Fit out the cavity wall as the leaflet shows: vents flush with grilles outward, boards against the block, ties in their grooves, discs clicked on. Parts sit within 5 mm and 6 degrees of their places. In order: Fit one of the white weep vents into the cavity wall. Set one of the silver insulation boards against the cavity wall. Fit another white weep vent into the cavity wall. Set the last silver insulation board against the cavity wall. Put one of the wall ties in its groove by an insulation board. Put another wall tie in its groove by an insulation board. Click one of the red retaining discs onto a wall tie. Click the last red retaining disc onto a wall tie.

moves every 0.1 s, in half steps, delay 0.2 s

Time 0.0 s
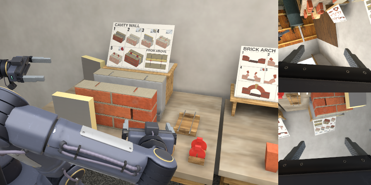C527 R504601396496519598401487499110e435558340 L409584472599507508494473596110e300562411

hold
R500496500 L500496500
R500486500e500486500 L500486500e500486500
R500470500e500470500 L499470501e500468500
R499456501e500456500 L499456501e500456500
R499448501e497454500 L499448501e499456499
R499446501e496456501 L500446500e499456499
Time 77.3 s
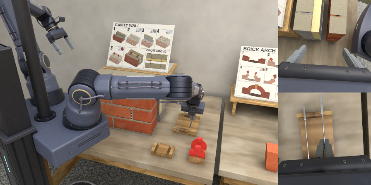C527 R570677524513592536594500465003e533590438 L397599582548586482465501406101e354514523

R456394513500500500500e483428492
R455398512e480432494
R451398513e479434496
R444404517e477438500
R435412520e476440504
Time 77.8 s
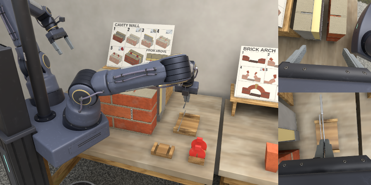C527 R560650527513593535594500465003e529571435 L397599582548586482465501406101e354514523

R421428526e477446511
R407446532e479452518
R401472534e485462530
R396486537e489470537
R391496539e492476545
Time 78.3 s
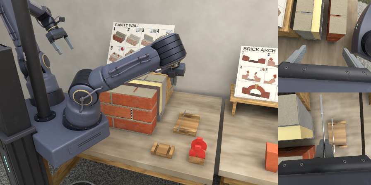C527 R542630533513593535594500465003e523556437 L397599582548586482465501406101e354514523

R393502537e493480552
R394502539e492484559
R393500540e492486565
R393502537e492492571
R391502539e489494576
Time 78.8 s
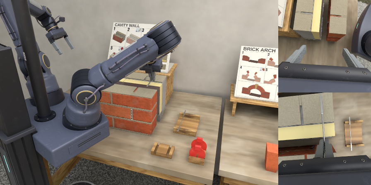C527 R515629543513593535594500465003e520549449 L397599582548586483465501406101e354514523

R393502537e483498582
R396502537e479498584
R393502537e475500588
R393502537e468504592
R394502539e461506591
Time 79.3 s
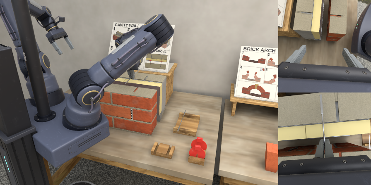C527 R487630553513593535594500465003e516548470 L397599582548586482465501406101e354514523

R397502536e458510588
R404508532
R415514529
R439516522
R463512511
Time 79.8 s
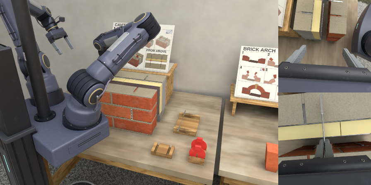C527 R460631564513593535594500465003e506549493 L397599582548586482465501406101e354514523

R483506503
hold
hold
hold
hold
hold
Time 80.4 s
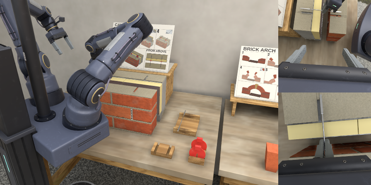C527 R450634567513593535594500465003e500551502 L397599582548586482465501406101e354514523

R501500496
hold
R501498496
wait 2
R496504499
R490508501
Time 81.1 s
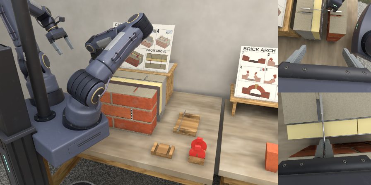C527 R451634567513593535594500465003e500551501 L397599582548586482465501406101e354514523

R487512501
R487512501
R493514499
R497512497e501512507
R500512497e503512506
